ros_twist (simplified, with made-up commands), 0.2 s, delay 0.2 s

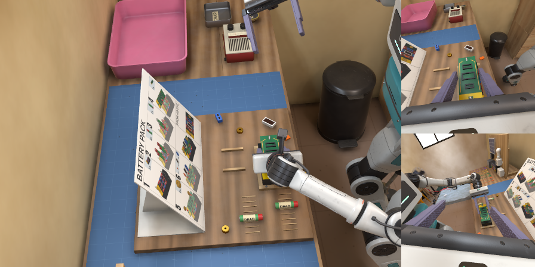R 455 -106 363, -12 90 -41, 90 -7 -42, 128. L 488 85 101, 1 -77 -64, -100 -2 0, 61. Base. Camera 606 1026 1266, 6 -66 -75, -100 1 -9

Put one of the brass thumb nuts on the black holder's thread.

right_twist: {linear: {x: 0.000, y: 0.000, z: 0.000}, angular: {x: 0.00, y: 0.00, z: 0.00}}
right_gripper: {position: 0.128}
left_twist: {linear: {x: 0.036, y: 0.041, z: 0.070}, angular: {x: 0.03, y: -0.02, z: 0.21}}
left_gripper: {position: 0.061}
cmd_vel: {linear: {x: 0.000, y: 0.000}, angular: {z: 0.00}}
